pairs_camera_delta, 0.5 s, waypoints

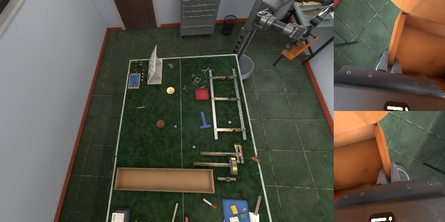R 1413 -676 1645, 21 52 83, -83 54 -12, 9. L 1588 -791 1671, 22 51 83, -83 55 -12, 9. Base. Camera 1584, -10 -37 -93

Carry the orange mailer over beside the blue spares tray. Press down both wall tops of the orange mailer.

R: position x=-1 y=+0 z=+0 rotation rx=-0.2 ry=-0.2 rz=-0.3 grip=-4 | L: position x=+0 y=+0 z=+0 rotation rx=-0.2 ry=+0.1 rz=-0.3 grip=-9 | base forward=+134 left=-15 turn_left=-13.1
